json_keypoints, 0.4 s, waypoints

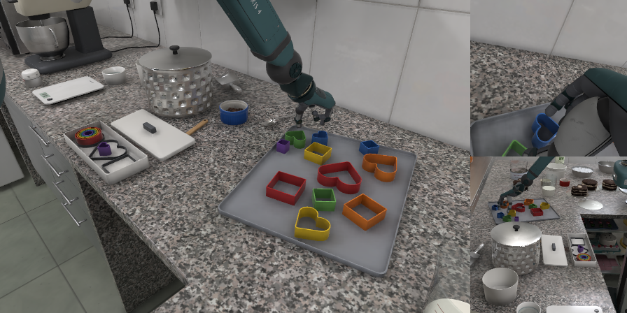R 777 50 68, 12 31 -94, 92 -38 -1, 32, tips 15 15 124, 15 79 125, 6 44 74. Base. Camera 190 -519 498, 43 71 -56, 84 -53 -3
{"arm": {"points": [763.2, 13.2, 180.9, 753.3, 60.2, 68.0, 801.0, 40.5, 67.4], "thumb": [15.1, 14.7, 124.4], "index": [14.9, 79.2, 125.2], "middle": [6.2, 43.6, 74.1]}, "base": [0.0, 0.0, 0.000]}

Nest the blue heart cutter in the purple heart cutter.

{"arm": {"points": [781.8, -4.6, 166.3, 775.1, 43.9, 53.7, 822.3, 22.5, 53.6], "thumb": [15.2, 14.6, 124.4], "index": [14.9, 79.4, 125.2], "middle": [6.2, 43.6, 74.2]}}
